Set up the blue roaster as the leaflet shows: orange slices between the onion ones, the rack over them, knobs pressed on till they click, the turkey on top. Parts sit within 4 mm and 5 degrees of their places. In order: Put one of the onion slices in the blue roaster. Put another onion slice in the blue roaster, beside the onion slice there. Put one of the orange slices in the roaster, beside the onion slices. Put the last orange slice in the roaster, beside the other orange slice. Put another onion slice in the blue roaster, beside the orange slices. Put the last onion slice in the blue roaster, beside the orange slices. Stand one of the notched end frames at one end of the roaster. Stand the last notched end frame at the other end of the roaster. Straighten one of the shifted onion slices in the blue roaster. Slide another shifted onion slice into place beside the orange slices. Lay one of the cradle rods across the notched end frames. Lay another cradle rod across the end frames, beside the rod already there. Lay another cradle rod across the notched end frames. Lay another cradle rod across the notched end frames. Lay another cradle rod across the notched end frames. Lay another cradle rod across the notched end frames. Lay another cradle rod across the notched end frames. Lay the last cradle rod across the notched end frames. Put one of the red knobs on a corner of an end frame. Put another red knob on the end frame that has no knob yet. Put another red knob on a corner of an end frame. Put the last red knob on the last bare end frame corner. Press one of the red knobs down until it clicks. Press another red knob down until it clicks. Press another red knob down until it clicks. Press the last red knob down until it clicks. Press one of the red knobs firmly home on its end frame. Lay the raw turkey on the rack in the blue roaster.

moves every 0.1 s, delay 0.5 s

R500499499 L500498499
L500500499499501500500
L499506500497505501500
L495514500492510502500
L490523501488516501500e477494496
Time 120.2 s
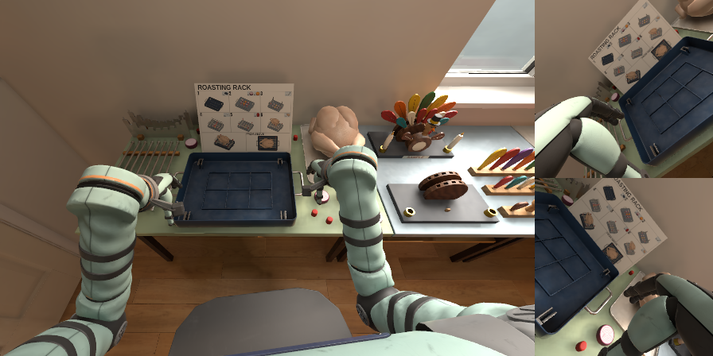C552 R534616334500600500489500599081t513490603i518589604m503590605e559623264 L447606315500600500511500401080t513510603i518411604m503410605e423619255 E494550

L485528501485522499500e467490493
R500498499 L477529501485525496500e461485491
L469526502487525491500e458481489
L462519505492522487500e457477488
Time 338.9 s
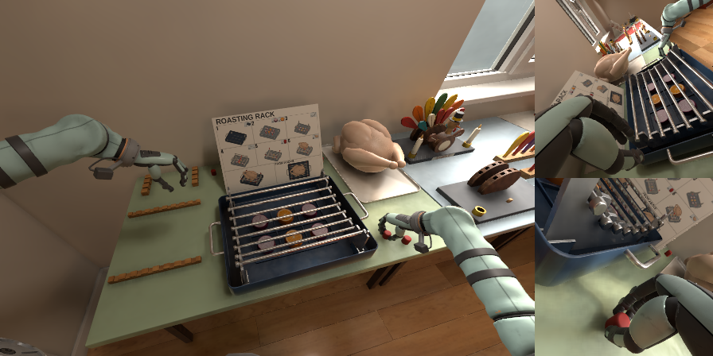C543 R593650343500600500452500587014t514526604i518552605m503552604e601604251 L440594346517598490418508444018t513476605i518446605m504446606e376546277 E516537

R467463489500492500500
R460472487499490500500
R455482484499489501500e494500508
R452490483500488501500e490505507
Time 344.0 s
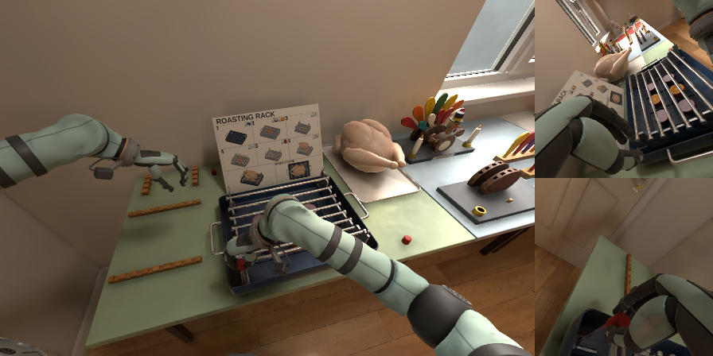C543 R482625308495600494401496512015t514525604i518552605m503553604e568599273 L440594346517598490418508444018t513476605i518446605m504446606e376546277 E516537

R513471502500503500500t500492501i500509501m500507501
R529478506500506499500m500507501
R545491509500509499500
R552497511500511500500m501502500
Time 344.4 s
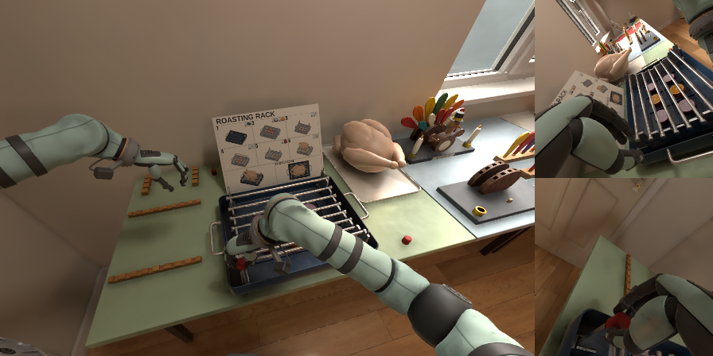C543 R482624308495600494401496512018t513524604i518554605m503555604e568599274 L440594346517598490418508444018t513476605i518446605m504446606e376546277 E516537

R553499511500511499500
R552499511500511499500
R552499512500511499500
R552499512500511498500
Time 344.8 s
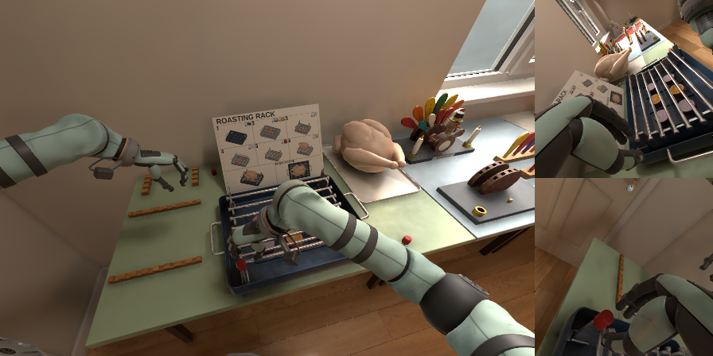C543 R486616309495600494401496516031t513518604i518561605m503561605e575594276 L441594346517598490418508444018t513476605i518446605m504446606e376546277 E516537

R552499511500511498500
R552499511501511499500
R552499511501511499500e522497481
R552499511500511499500e519497482
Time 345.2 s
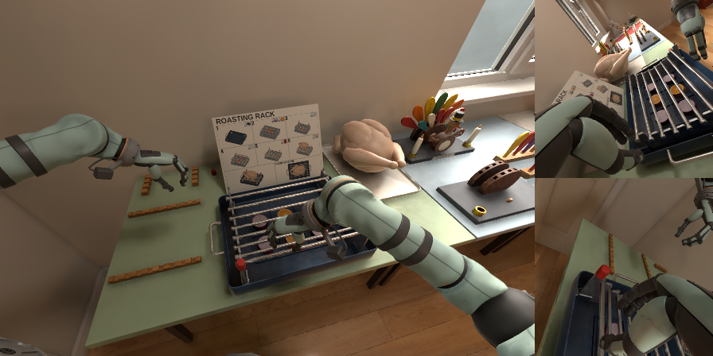C543 R508615314496600495405497531035t513515605i518563606m504563605e591594269 L440594346517598490418508444018t513476605i518446605m504446606e376546277 E516537

R551499512500511499500e517495484
R551499512501511498500
R551499511501511498500
R552499511501511499500
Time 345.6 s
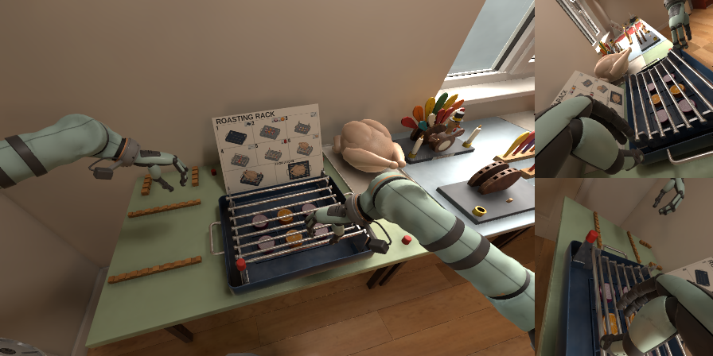C543 R534615321496600497413498549036t513515605i518563606m504564605e605591261 L440594346517598490418508444018t513476605i518446605m504446606e376546277 E516537

R552498511501511499500
R551499511501511498500
R551502511500511498500
R550508511500511499500
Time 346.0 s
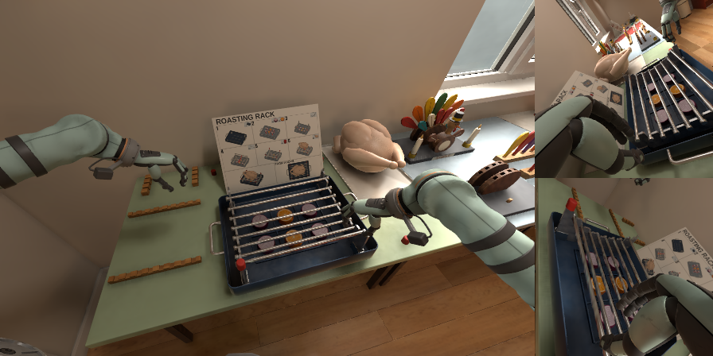C543 R557615326497600498422499563036t513515605i518563606m504564605e613589253 L440594346517598490418508444018t513476605i518446605m504446606e376546277 E516537

R547515511501511499500e498506498 L500498499
R541526509501509498500
R533536507501507498500
R522544505501505499500
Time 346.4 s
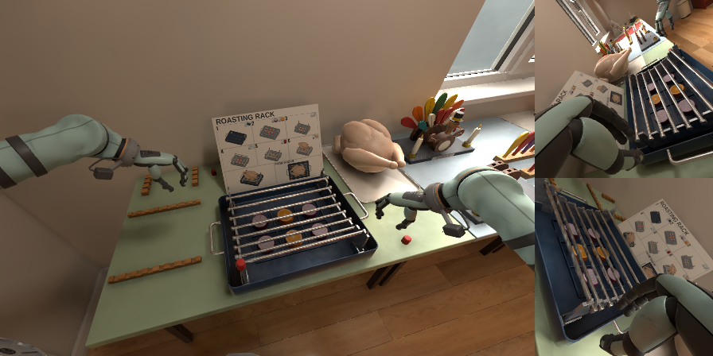C543 R580615332498600499434499575036t513515605i518563606m504564605e618586248 L440594346517598490418508444018t513476605i518446605m504446606e376546277 E516537

R512546502501503499500
R505539500
R501528500
R499514499
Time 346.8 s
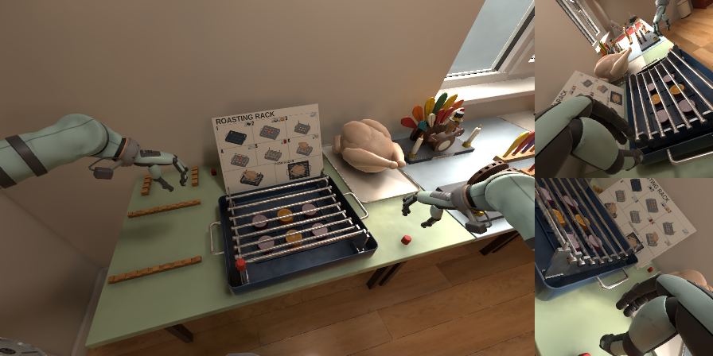C543 R601623337499600499447500585036t513515605i518563606m504564605e618587246 L440594346517598490418508444018t513476605i518446605m504446606e376546277 E516537

hold
hold
hold
R499506499
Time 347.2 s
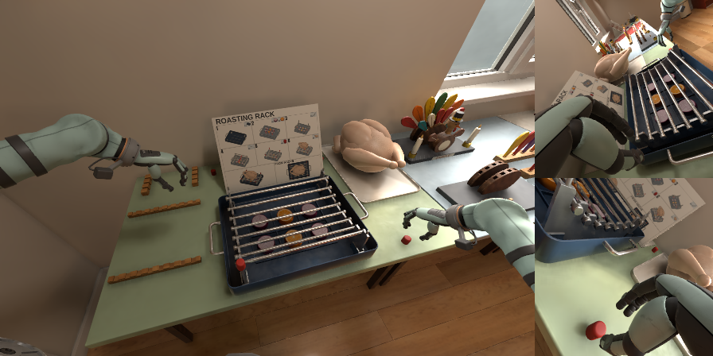C543 R608642338500600500451500587036t513515605i518563606m504564605e613594247 L440594346517598490418508444018t513476605i518446605m504446606e376546277 E516537

R499512500
R499513500
R499512499
R500507499
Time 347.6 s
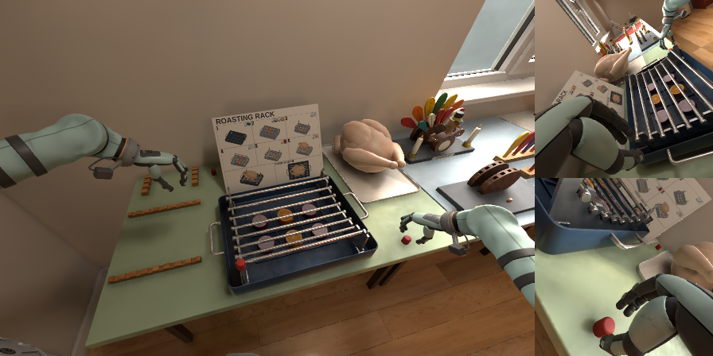C543 R608646338500600500451500587036t513515605i518563606m504564605e612596247 L440594346517598490418508444018t513476605i518446605m504446606e376546277 E516537

hold
hold
Rt500507500i500494500m500493501
Rt501511500i500489499m500489500
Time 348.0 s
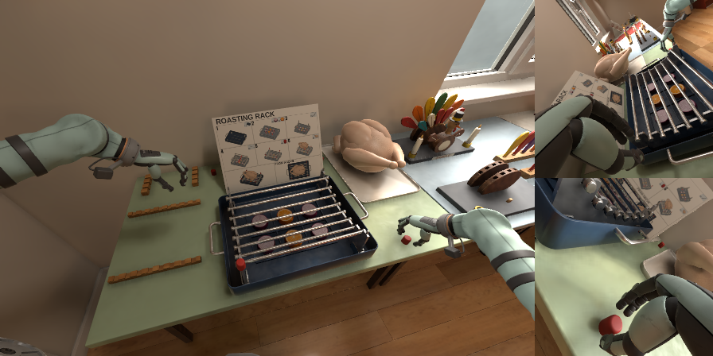C543 R607649339500600500451500587036t513515605i518563606m504564605e610597248 L440594346517598490418508444018t513476605i518446605m504446606e376546277 E516537

Rm500490500
hold
Rt500503500i499497500
Rt500505499i499496500m500497499
Rt500507498i499495500m499496499
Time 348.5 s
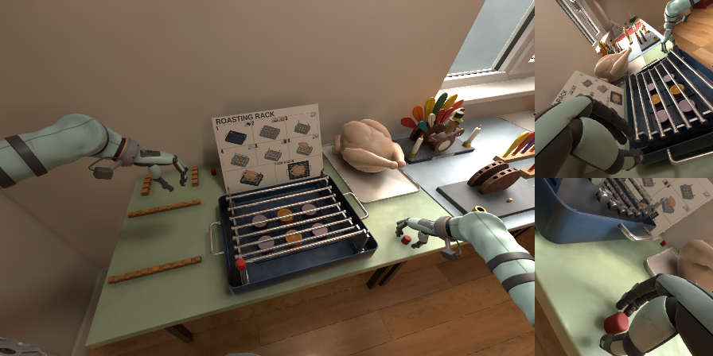C543 R607652339500600500451500587033t513517605i518562606m504562605e610598248 L440594346517598490418508444018t513476605i518446605m504446606e376546277 E516537

Rt500509498i499494500m499495499
Rt500511498i500494499m500495499
Rt500512497i500493498m501495498
Rt500513497i501496498
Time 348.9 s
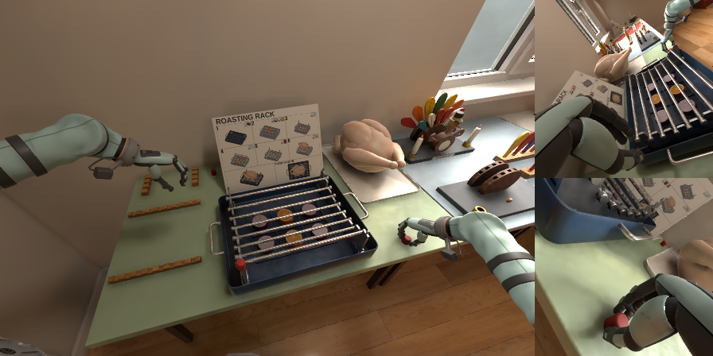C543 R607652339500600500451500587017t514524605i518554605m504554606e610598248 L440594346517598490418508444018t513476605i518446605m504446606e376546277 E516537

hold
R499497499
R494490498500501500500
R486481496
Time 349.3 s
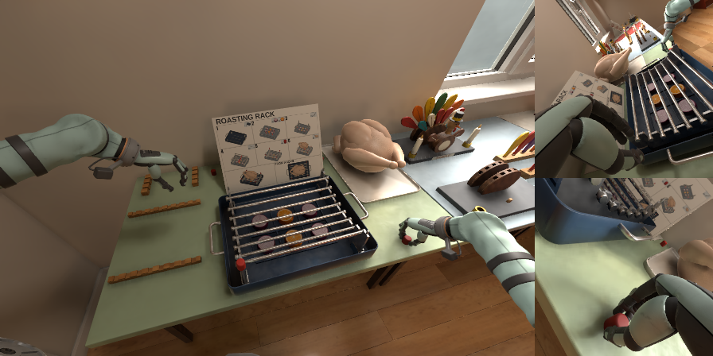C543 R607652339500600500451500587015t514525605i517552607m502552606e610598248 L440594346517598490418508444018t513476605i518446605m504446606e376546277 E516537

R475473493500502500500
R466468491500503500500
R461466490500503501500
R459466490500502501500
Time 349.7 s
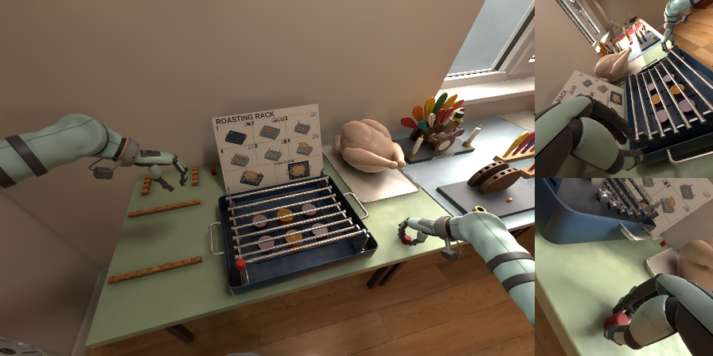C543 R607652339500600500451500587014t514526605i519553606m503553606e610598248 L440594346517598490418508444018t513476605i518446605m504446606e376546277 E516537

R460466490500502501500
R460465490500503501500
R460465490500503500500
R463469491499502500500
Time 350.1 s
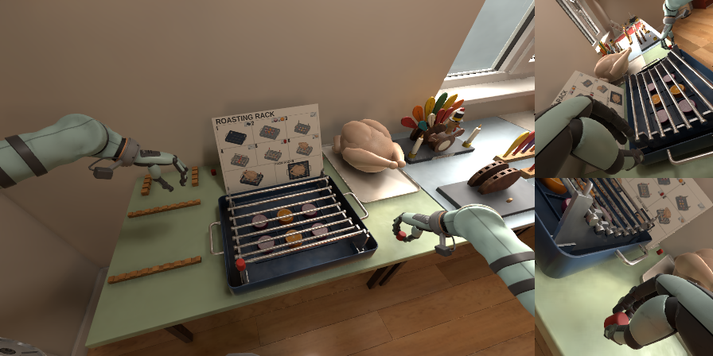C543 R599643337501600500453500588014t514526605i519553606m503553606e613597244 L440594346517598490418508444018t513476605i518446605m504446606e376546277 E516537

R473482493499501501500
R483494495500501501500
R493499497
R499499499
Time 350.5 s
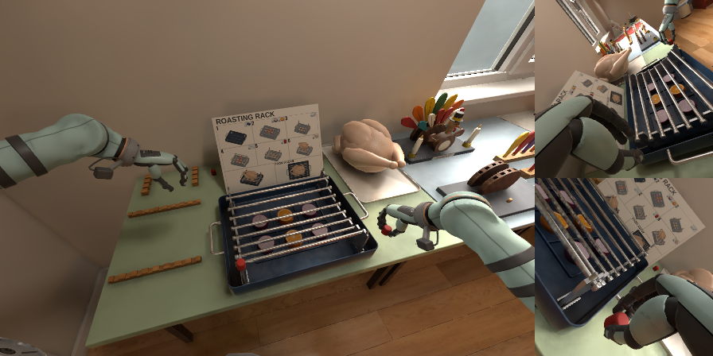C543 R579627332501600501458500591014t514526605i519553606m503553606e615594244 L440594346517598490418508444018t513476605i518446605m504446606e376546277 E516537

hold
hold
R500503499500500501500e496506499
R500507499
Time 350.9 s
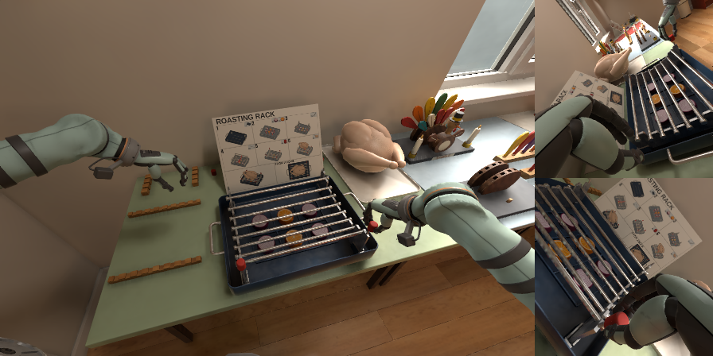C543 R567619330501600500460500592014t514526605i519553606m503553606e615592248 L440594346517598490418508444018t513476605i518446605m504446606e376546277 E516537

R500508499
R500507499
R500506499
R500506499
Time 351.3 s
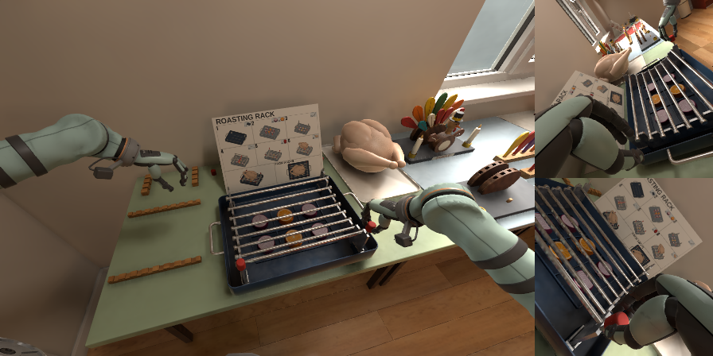C543 R566619330501600500460500592014t514526605i519553606m503553606e614592248 L440594346517598490418508444018t513476605i518446605m504446606e376546277 E516537

hold
hold
Rt498500499i499499499m500499499
Rt499500500i499500500m500499500
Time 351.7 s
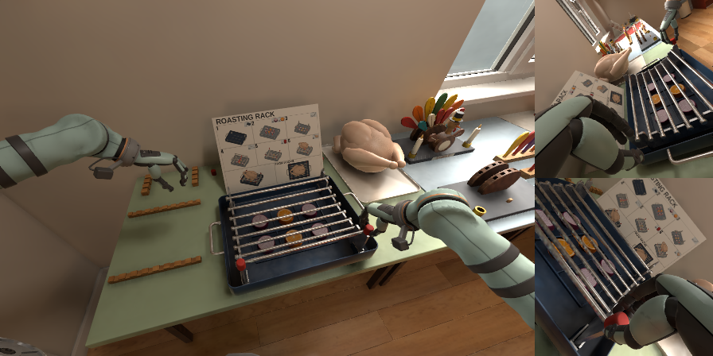C543 R566623330500600500460500592014t514526605i519553606m503553606e613595247 L440594346517598490418508444018t513476605i518446605m504446606e376546277 E516537

R501499499t501500500i500501500m500501500
R501497499t501500500m500501500
R501495499t500499500i501502500m500502500
R501491499t500498500i500502500m500502500
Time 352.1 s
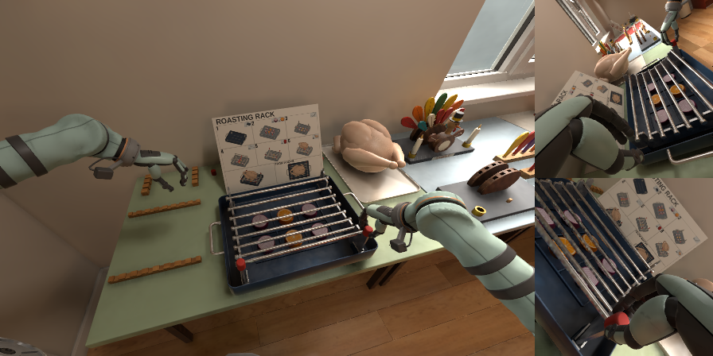C543 R566625330500600500460500592014t514526605i519553606m503553606e612596247 L440594346517598490418508444018t513476605i518446605m504446606e376547277 E516537

R500483498t500495500i500505500m500506500
R500474498t499491500i499509500m500510500
R501462499t499492499m500507499
R500454499t499495499i499504499
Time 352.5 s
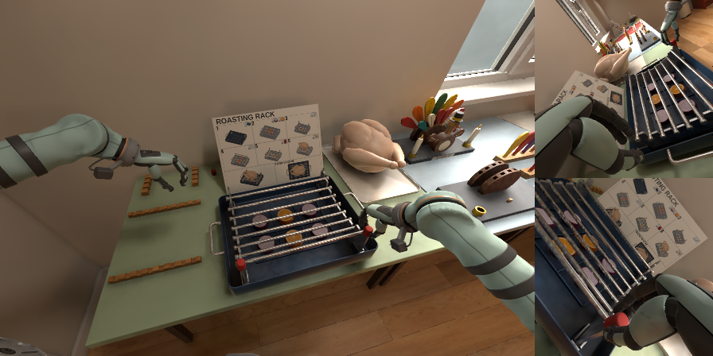C543 R566624330500600500460500592018t514524605i519555606m503554606e612596247 L440594346517598490418508444018t513476605i518446605m504446606e376546277 E516537

R500460499
R500471499
R501484499
hold
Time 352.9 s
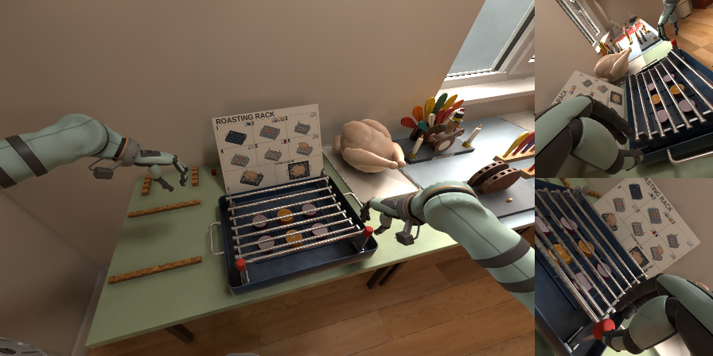C543 R566616330500600500461500592032t514518605i518562606m503562606e614592248 L440594346517598490418508444018t513476605i518446605m504446606e376546277 E516537

hold
hold
hold
L500498498
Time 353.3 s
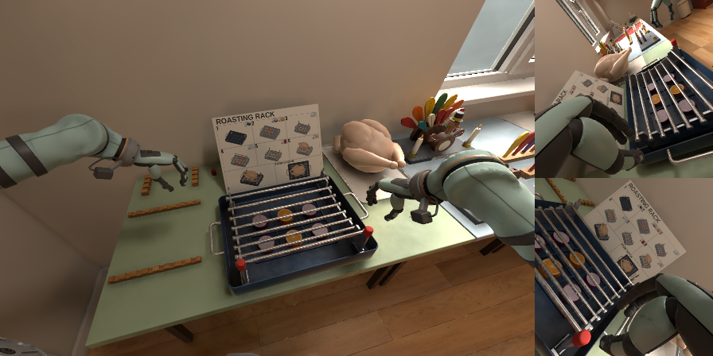C543 R566601330500600501460500592037t513515604i518564605m503564605e617583253 L440594346517598490418508444018t513476605i518446605m504446606e376546277 E516537

Re498504502
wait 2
Re500501503 Le500501500
hold
Re501502504 Le501501501
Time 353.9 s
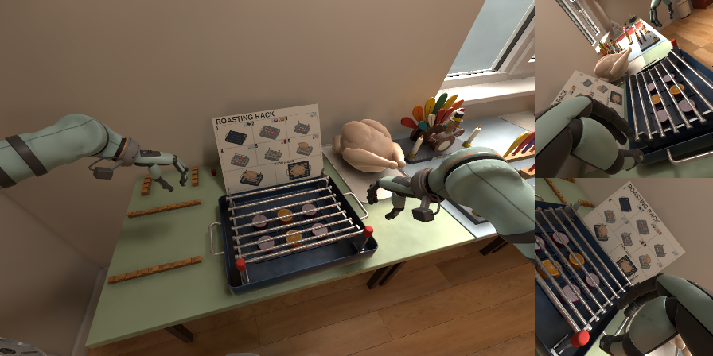C543 R566600330500600500460500592037t513515604i518564605m503564605e617582253 L440594346517598490418508444018t513476605i518446605m504446606e376546277 E516537

R500497499
Re501503504 Le501501500
L500497498
R501499498e502504504 L500498498500499500500e501501500
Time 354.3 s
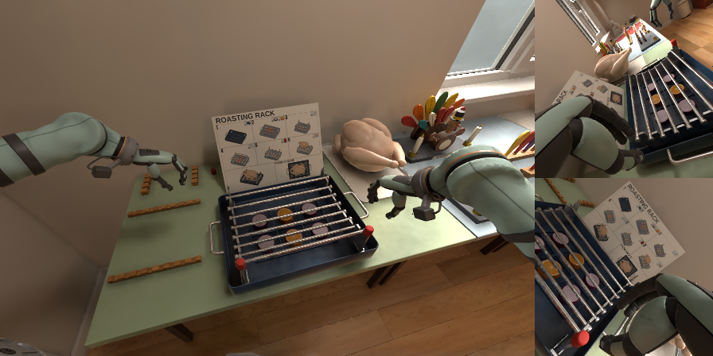C543 R566600329500600500460500592037t513515604i518564605m503564605e617582253 L440593346517598490418508444018t513476605i518446605m504446606e376546276 E516537

Re502503504 Le501500500
Re502504505 Le502500501
hold
Re502503505 Le503497500
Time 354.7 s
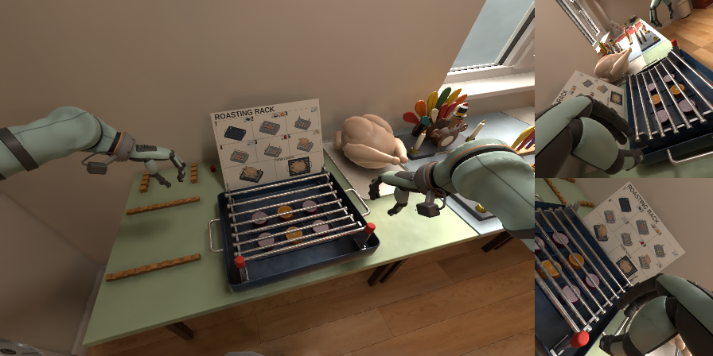C544 R565597328500600500460500592037t513515604i518564605m503564605e618580253 L440590345517598490418508444018t513476605i518446605m504446606e376542275 E516537

Le504492499
Re502504505 Le505494500
Re501503505 Le500508500
Re501504505 Le496521500
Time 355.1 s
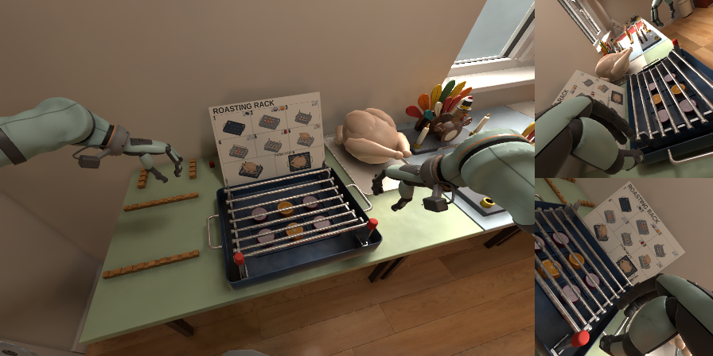C545 R565593327500600500460500592037t513515604i518564605m503564605e618578253 L439587343517598491418508443018t513476605i518446605m504446606e376538273 E516537

Re502503505 L500498497e497519501
Le498515501
Re501503505 Le499514502
Le499512501
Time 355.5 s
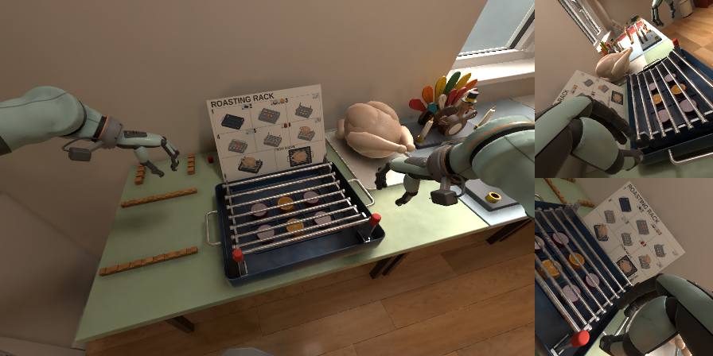C546 R564589324500600500460500592037t513515604i518564605m503564605e619575252 L438582341517598491418508443018t513476605i518446605m504446606e377531270 E516537

Le500510502
Re501502504 Le500508502
Re501502504 Le500508502
Le501507503
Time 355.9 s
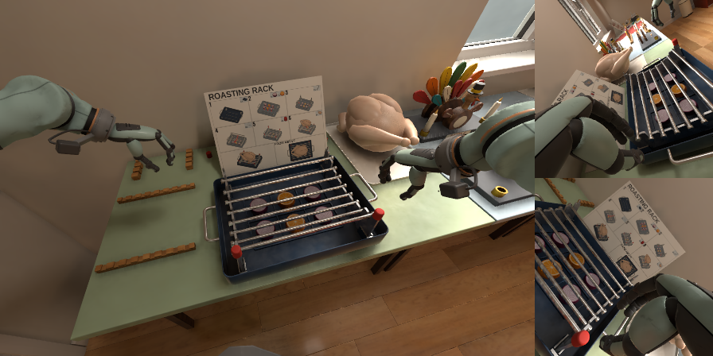C547 R564585322500600500460500592037t513515604i518564605m503564605e619572252 L438578339517598491418508443018t513476605i518446605m504446606e374536268 E516537

hold
Re500503504 Le501505502
hold
Le501506503
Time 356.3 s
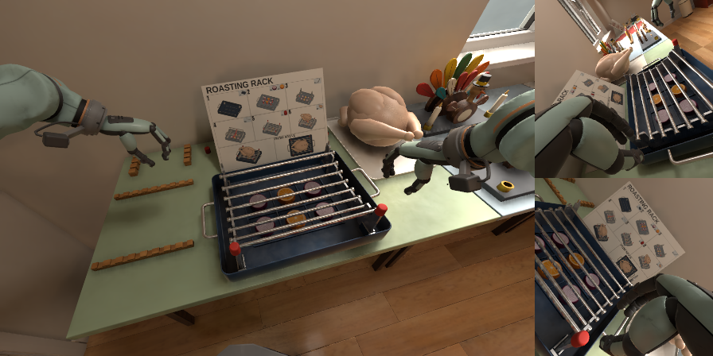C547 R563581320500600500460500592037t513515604i518564605m503564605e619569252 L437574337517598490418508443018t513476605i518446605m504446606e373538266 E516537

L500498499
hold
R500499499
hold
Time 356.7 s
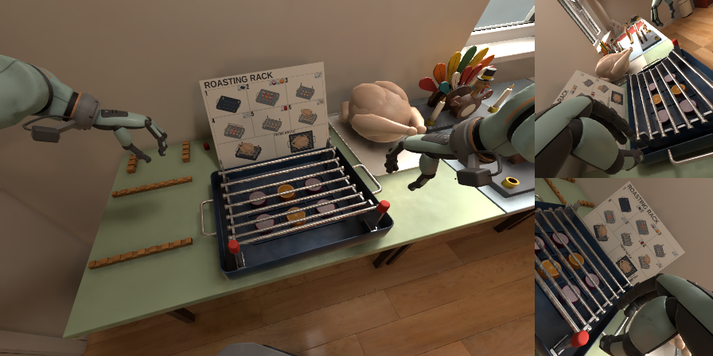C548 R562578319500600500460500592037t513515604i518564605m503564605e620567251 L437571335517598491418508443018t513476605i518446605m504446606e373538265 E516537

hold
R501499499
hold
hold
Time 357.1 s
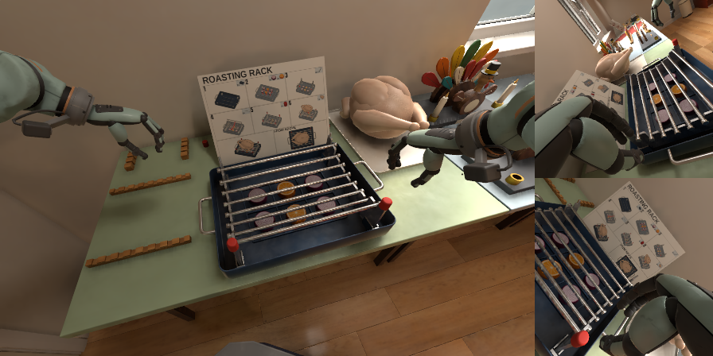C549 R562576318500600500460500592037t513515604i518564605m503564605e620566251 L436570334517598491418508443018t513476605i518446605m504446606e372539264 E516537

hold
B507499506
B520497516
B533495526
L503502505 B543494535
B551493541
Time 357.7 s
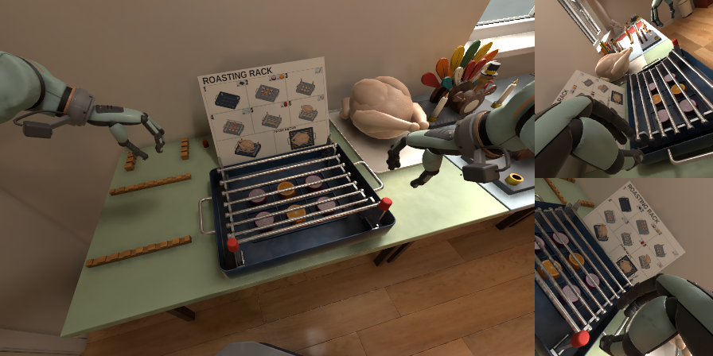C548 R562577318500600500460500592037t513515604i518564605m503564605e620566251 L436570334517598491418508443018t513476605i518446605m504446606e372539264 E516537

B556492544
B556492545
R499497497500500500500 B551493542
B544494535
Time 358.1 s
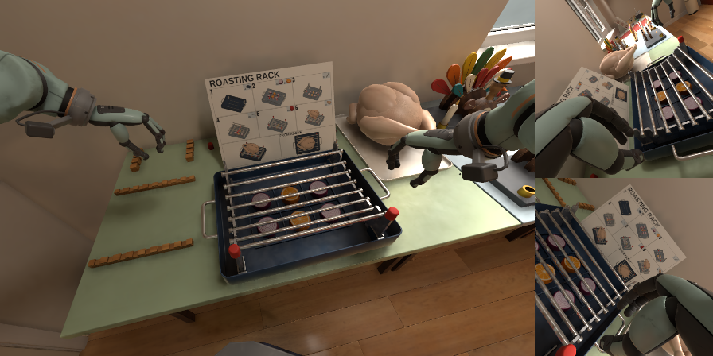C548 R563576319500600501460499592037t513515604i518564605m503564605e621567258 L437570335517598491418509443018t513476605i518446605m504446606e374538268 E516537

B533495527
B520497517
hold
hold
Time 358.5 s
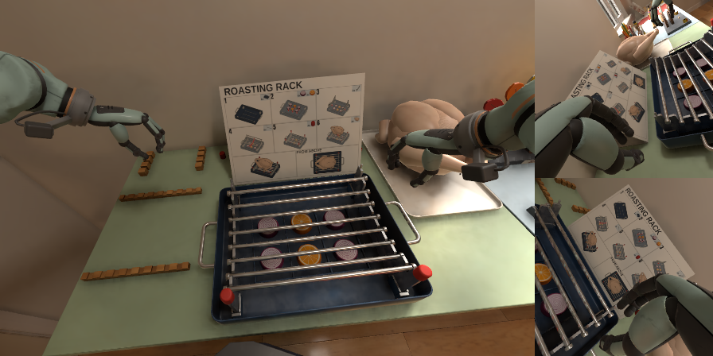C549 R562577318500600500460500592037t513515604i518564605m503564605e620566256 L436570334517598490418508443018t513476605i518446605m504446606e372538265 E516537

hold
R501500500
hold
hold
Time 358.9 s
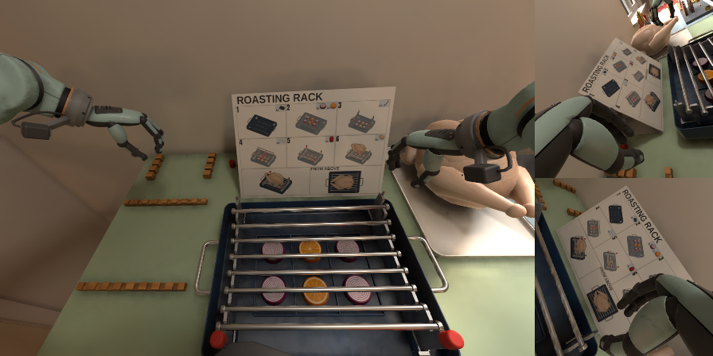C549 R562577317500600500460500592037t513515604i518564605m503564605e619565249 L436570333517598490418508443018t513476605i518446605m504446606e371539262 E516537

hold
hold
hold
hold
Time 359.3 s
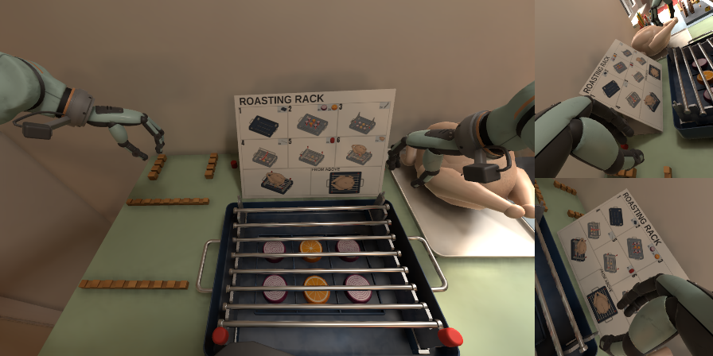C548 R562576318500600500460500592037t513515604i518564605m503564605e620566252 L437570334517598491418509443018t513476605i518446605m504446606e373539265 E516537

R505500509500505501500
R511501519500510502500
R515502527500513503500
R517502533501516504500
